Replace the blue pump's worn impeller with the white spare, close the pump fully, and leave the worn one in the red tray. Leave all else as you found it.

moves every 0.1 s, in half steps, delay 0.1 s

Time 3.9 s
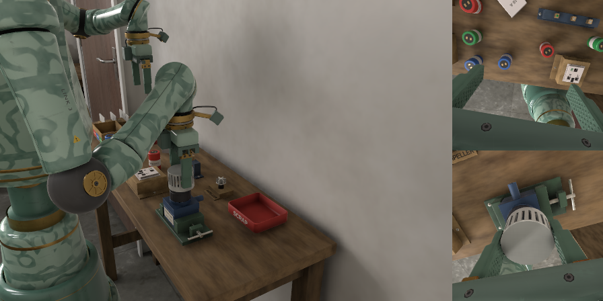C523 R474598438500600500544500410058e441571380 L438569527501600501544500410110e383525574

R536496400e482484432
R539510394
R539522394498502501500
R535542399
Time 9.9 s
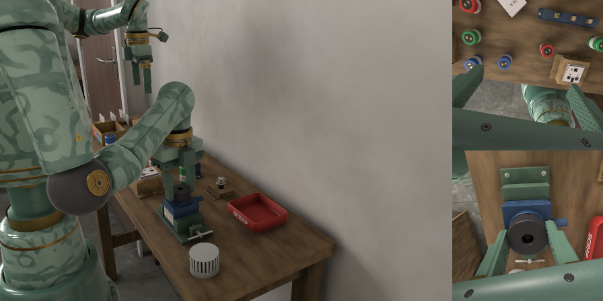C523 R473610441501600500576499565047e442570377 L438569527501600501544500410110e383525574

R502498499499396503500e506498501
R502498499499398503500e506500501
R502498499498396504500e507500503
R502498499498396501500e507498503
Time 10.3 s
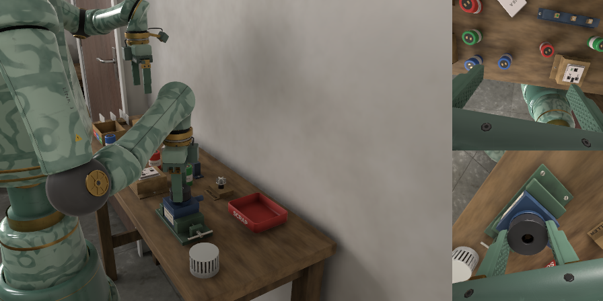C523 R473610441501600501497499600047e442570376 L438569527501600501544500410110e383525574

R502498499498398501500e509496499
R502498499498398501500e506498501
R502498499498396501500e506498501
R502498499498396501500e507498500
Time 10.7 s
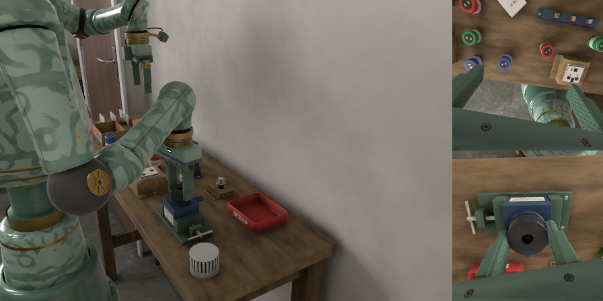C523 R473609441500600501433500574047e442569376 L438569527501600501544500410110e383525574

R502498499498398501500e506500501
R502498499498396501500e506500501
R502498499498396501500e504500502
R502498499500398500500e506498501
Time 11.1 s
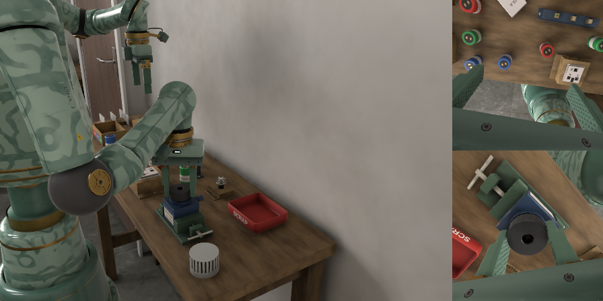C523 R473609441500600500400500493047e443569376 L438569527501600501544500410110e383525574

R502498499500398500500e509496499
R502498499498396501500e507498500
R502498499498404501500e504498502
R502498499498442501500
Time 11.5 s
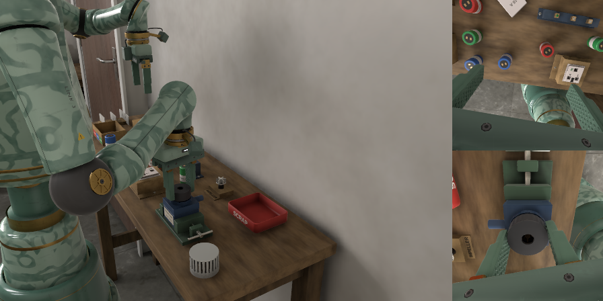C523 R473609441500600500434500425047e443569376 L438569527501600501544500410110e383525574

R502498499498480501500
hold
hold
R500500500500500500500
hold
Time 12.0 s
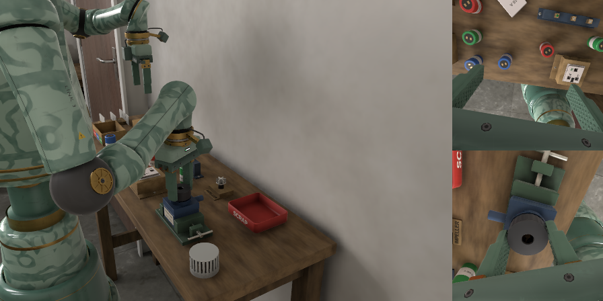C523 R473609441500600500448500414047e444569376 L438569527501600501544500410110e383525574

hold
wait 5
R500500500500500500512
hold
hold
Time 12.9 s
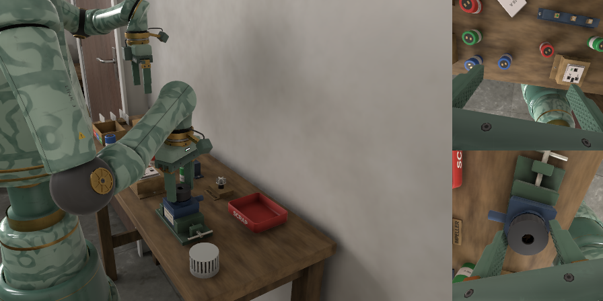C523 R473609441501600500448501414059e444569376 L438569527501600501544500410110e383525574

hold
R499498498500510500500
R500498500498548501500
R500498500498584501500
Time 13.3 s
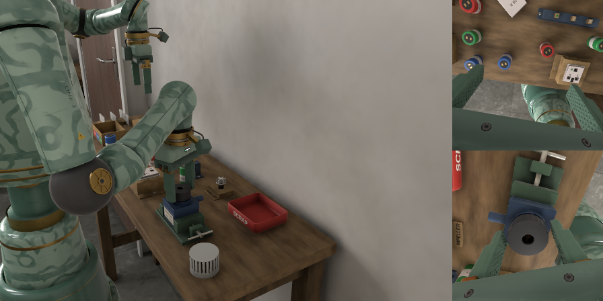C523 R473609441500600500442500419059e443569376 L438569527501600501544500410110e383525574

R498498501500598500500
R498498501499598498500
R498500501499596498500
R499500498499598498500
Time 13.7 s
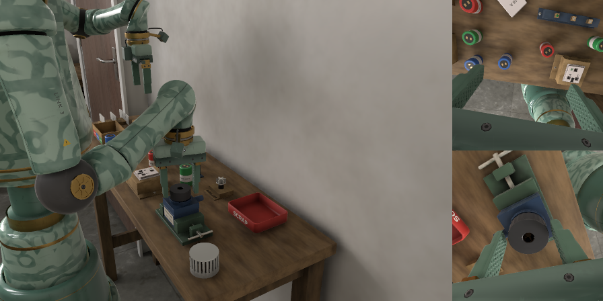C523 R473609441500600500402500480059e435572382 L438569527501600501544500410110e383525574

R499500498499598498500
R498500501499596498500
R498500501499596498500
R500498500499598498500e455500551
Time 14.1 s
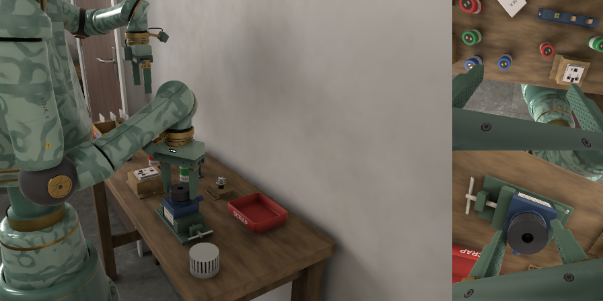C523 R473609441500600500415500553059e423574392 L438569527501600501544500410110e383525574

R500498500499598498500e478498527
R500500500499596498500e496498508
R500500500500596500500e502500499
R500500500500598500500e503500498
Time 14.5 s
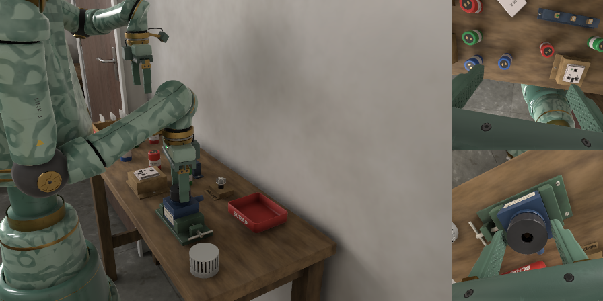C523 R473609441500600500466500594059e417574399 L438569527501600501544500410110e383525574

R500500500497598499500e503500498
R500500500497598499500e501500502
R500500500500598500500e500500500
R499498498500600500500e498500501
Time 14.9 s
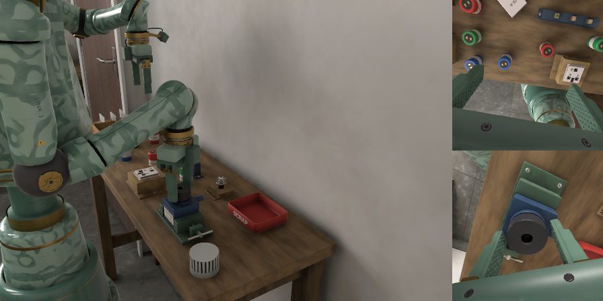C523 R473609441500600500549500587059e418574399 L438569527501600501544500410110e383525574

R499498498499598498500e501500497
R500500500499598498500e502500496
R500500500500600500500e502500499
R500500500500594500500e499500503
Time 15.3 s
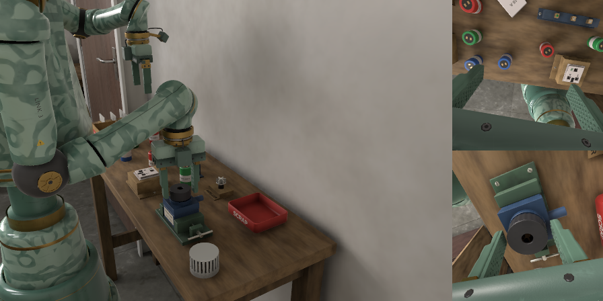C523 R473609441500600500595500530059e417574399 L438569527501600501544500410110e383525574

R500500500500576500500e502500499
R499500498500552500481e505500494
R499498498500526500500
R500498500
